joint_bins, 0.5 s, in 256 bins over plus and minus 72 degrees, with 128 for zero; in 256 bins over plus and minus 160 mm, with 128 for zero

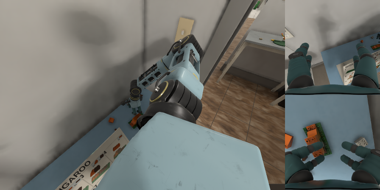R joints 33 95 -80 114 76 -39 64, 298 -416 68, 8 10 -99, 77 -64 0, 38, tips 19 -27 112, 19 27 111, -19 27 111, -19 -27 112. L joints 12 37 25 141 -104 97 -93, 423 237 437, 63 -52 -58, -63 -78 1, 112, tips 19 66 131, 19 -66 131, -19 -66 131, -19 66 131. Torso joints 756. Base. Head -67 50. Camera 82 -71 712, 25 -59 -76, -92 -39 0

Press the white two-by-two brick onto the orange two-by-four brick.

125 120 125 105 125 165 178 86 128 128 128 128 128 128 128 128 128 128 128 128 128 128 128 128 128 128 128 255 128 128 128 128 128 128 128 128 128 128 128 128 128 128 128 128 128 128
